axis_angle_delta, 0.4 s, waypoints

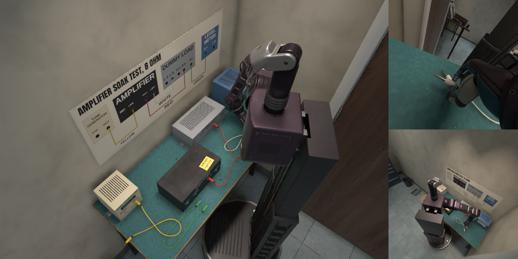R 58 -430 37, -25 -12 -96, -71 70 10, 3, tips 15 28 90, 16 50 92, 6 38 53, -8 35 47, -18 35 42. Base. Camera 179 592 1234, 12 -61 -78, -98 -18 -2

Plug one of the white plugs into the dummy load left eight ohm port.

position: 0.4 1.3 -0.4; rotation: -0.17 -0.26 0.95 18.5; gripper: 0.0; thumb: 0.2 1.6 -0.9; index: 0.3 -1.6 -1.1; middle: 0.0 0.0 0.0; ring: 0.0 0.0 0.0; little: 0.0 0.0 0.0
base: 0.0 0.0 0.0
